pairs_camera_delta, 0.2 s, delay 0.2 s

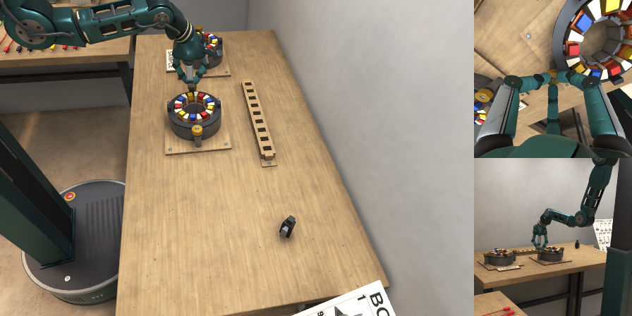R -138 -233 910, -5 62 78, -83 41 -38, 14, tips 0 -13 149, 14 8 151, -14 8 150. Base. Camera 665, 5 -62 -78

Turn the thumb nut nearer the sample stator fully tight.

position x=+0 y=-4 z=-5 rotation rx=+0.0 ry=+0.4 rz=+0.2 grip=+29 thumb thumb_x=+0 thumb_y=-14 thumb_z=+3 index index_x=+12 index_y=+7 index_z=+1 middle middle_x=-11 middle_y=+6 middle_z=+2 | base forward=+0 left=+0 turn_left=+0.0
